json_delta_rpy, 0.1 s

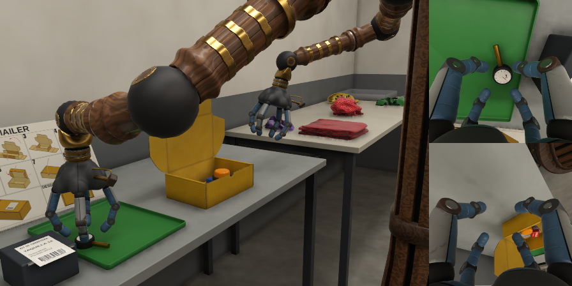R 542 -302 944, 17 26 -95, -5 97 26, 84, tips 0 -52 179, 52 0 179, 0 52 179, -52 0 179. L 621 483 829, 0 0 -100, -78 63 0, 70, tips 0 45 179, 44 0 178, 0 -45 178, -44 0 178. Base. Camera -190 1010 1255, 58 -78 -23, -80 -60 -2

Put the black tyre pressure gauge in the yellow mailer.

{"left": {"position": {"x": 0.0, "y": 0.1, "z": -6.4}, "grip": 0.30, "thumb": {"thumb_x": 0.0, "thumb_y": -1.5, "thumb_z": 0.0}, "ring": {"ring_x": 1.4, "ring_y": 0.0, "ring_z": 0.0}}}
